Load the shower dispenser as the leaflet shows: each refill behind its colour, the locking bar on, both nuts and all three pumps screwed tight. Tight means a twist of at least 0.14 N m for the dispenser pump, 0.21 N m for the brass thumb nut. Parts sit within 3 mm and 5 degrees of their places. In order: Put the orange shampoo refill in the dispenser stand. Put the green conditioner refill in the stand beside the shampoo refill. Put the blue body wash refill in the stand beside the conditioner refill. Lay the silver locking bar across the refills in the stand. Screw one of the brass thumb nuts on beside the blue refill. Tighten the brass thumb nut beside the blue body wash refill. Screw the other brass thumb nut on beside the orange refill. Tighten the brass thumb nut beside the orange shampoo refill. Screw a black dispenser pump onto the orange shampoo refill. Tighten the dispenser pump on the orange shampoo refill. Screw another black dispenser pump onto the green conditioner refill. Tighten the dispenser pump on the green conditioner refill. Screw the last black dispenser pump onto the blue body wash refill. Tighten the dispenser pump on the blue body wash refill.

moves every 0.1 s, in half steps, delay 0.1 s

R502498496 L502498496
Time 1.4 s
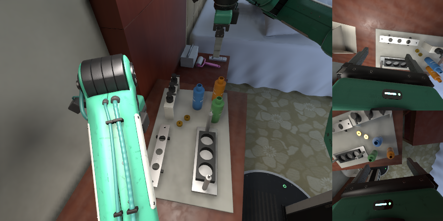C551 R543586390500600500525500597110e611570439 L476598304500600500525500597110e499582222

L494496482e498488484
L482492458e496464454
L470488431e497448428
L460486410e502438414
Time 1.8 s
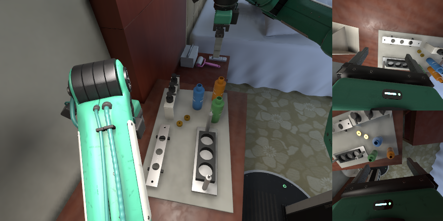C551 R543586390500600500525500597110e611570439 L472597296500600500525500597110e499575212

L456484401e509434407
R502498499 L455484400e517432414
L456484401e521440420
L456484401e522462432
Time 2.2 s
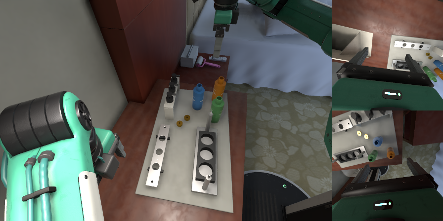C551 R543586390500600500525500597110e611570439 L462595274500600500525500597110e502561193

L462486414
L472490434
L481492457
L491496477
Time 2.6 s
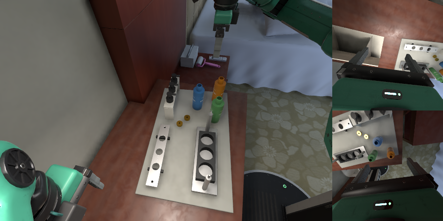C551 R543586390500600500525500597110e611570439 L455592259500600501525500597110e505559184

L497498490
hold
hold
hold
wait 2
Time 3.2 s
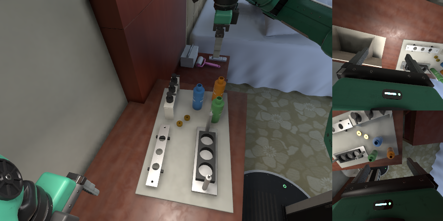C551 R543586390500600500525500597110e611570439 L454592258500600500525500597110e505559183

L504496499
hold
hold
R504500499500498500500
R516514498500486500500e521496505
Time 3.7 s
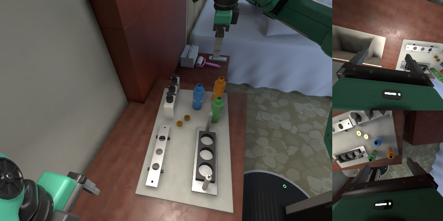C551 R543586390500600500524500597110e611570439 L455592258500600500525500597110e505559183

R529532499501472502500e542492507 L503498498
R543556501501462502500e559502507
R547576500500458500500e569508507
R534590500500468500500e557514503
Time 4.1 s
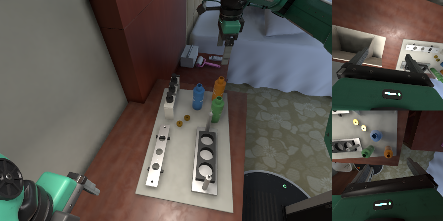C551 R551598390500600500498500600110e624570441 L455592258500600500525500597110e506559183

R517592500500484500460
R507576500500494500460
R502554499500498500460
R502530499500500500474
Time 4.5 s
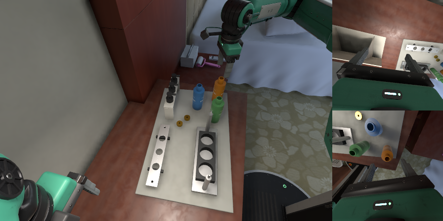C551 R553616391500600500490500599058e630573441 L455592258500600500525500597110e506559183

R502514499
hold
hold
hold
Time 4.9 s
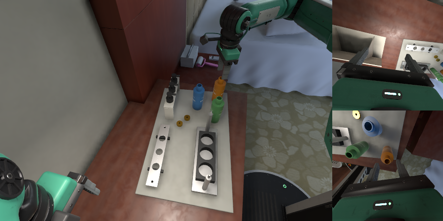C551 R553618391500600500490500600050e631574441 L455592258500600500525500597110e506559183

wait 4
R503496498
hold
R502498496
hold
hold
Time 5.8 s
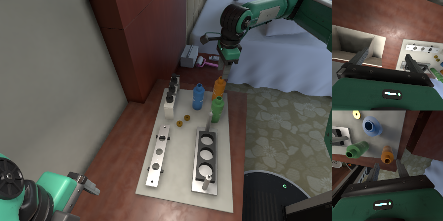C551 R554617390500600500490500600050e631574441 L455592258500600500525500597110e506559183

R503512498
R503526498
R502534499
R502538499
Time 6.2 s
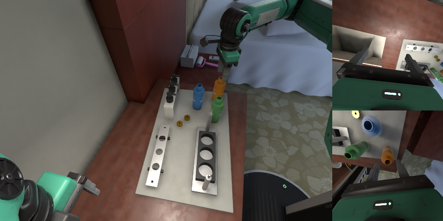C551 R554621390500600500490500600050e631575441 L455592258500600500525500597110e506559183

R502534499
R502524499
R502512499
R500506497
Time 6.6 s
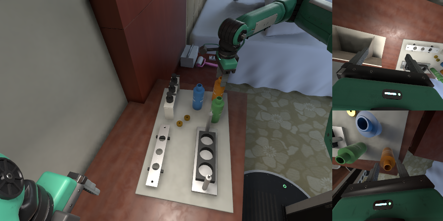C551 R554628390500600500490500600050e632576441 L455592258500600500525500597110e506559183

hold
hold
R502498499500500500460
R503498498500500500460
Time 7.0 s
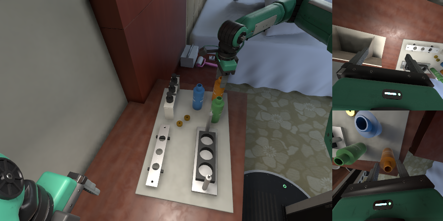C551 R554629390500600500490500600048e631576441 L455592258500600500525500597110e506559183

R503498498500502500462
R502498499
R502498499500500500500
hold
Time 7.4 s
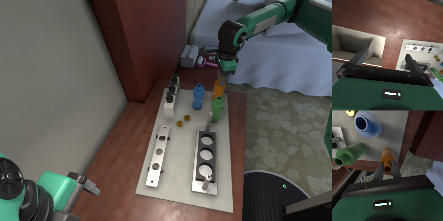C551 R554629390500600500491500600023e632576441 L455592258500600500525500597110e506559183

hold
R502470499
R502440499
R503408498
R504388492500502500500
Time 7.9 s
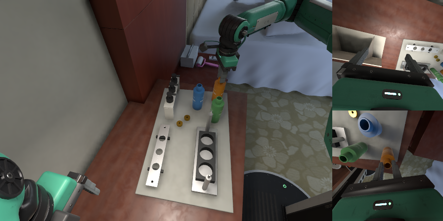C551 R554620390500600500491500600024e631574441 L455592258500600500525500597110e506559183

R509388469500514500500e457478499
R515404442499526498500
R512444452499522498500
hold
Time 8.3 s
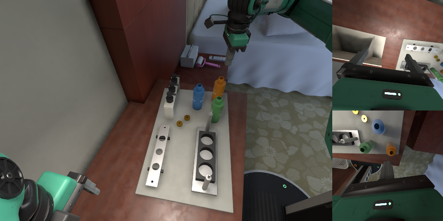C551 R556598383500600499503501600000e622570441 L455592258500600500525500597110e506559183

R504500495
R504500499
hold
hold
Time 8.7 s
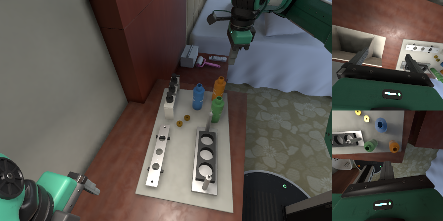C551 R556598382500600499505501600000e622570441 L455592258500600500525500597110e506559183

R501506504500516500540
R498514514500532500540
R496524522500550500540
R494532526500564500529
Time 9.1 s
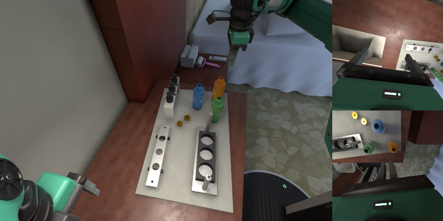C551 R555600384500600499522501598032e625571441 L455592258500600500525500597110e506559183

R494542529501570502500
R494552526503566500500
R496554515500542500500
R499550506500516500500
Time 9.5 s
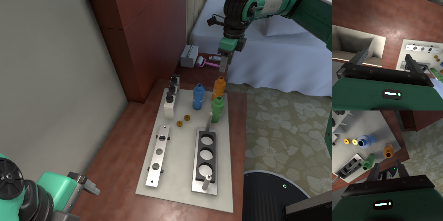C551 R554611390500600500565500576050e630573441 L455592258500600500525500597110e506559183

R500534500
R500514497
R500504497
hold
